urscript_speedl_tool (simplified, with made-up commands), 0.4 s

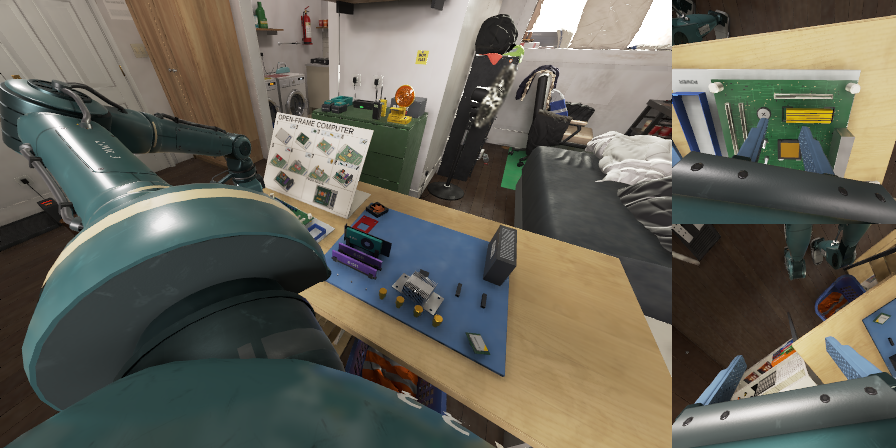R 397 201 -148, 0 100 1, -54 -1 84, 110. L -249 420 557, 2 100 1, -62 1 79, 44. Base. Head 57 40. Camera 496, 0 64 77, 100 0 0

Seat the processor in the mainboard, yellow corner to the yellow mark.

right: speedl(in_tool([0.000, 0.000, 0.000, 0.00, 0.00, 0.00]), a=5)
right: rq_move(0)
left: speedl(in_tool([-0.046, -0.125, -0.009, 0.05, -0.05, 0.72]), a=5)
left: rq_move(154)
set_base([0.000, 0.000, 0.000])
set_head([0.00, 0.00])
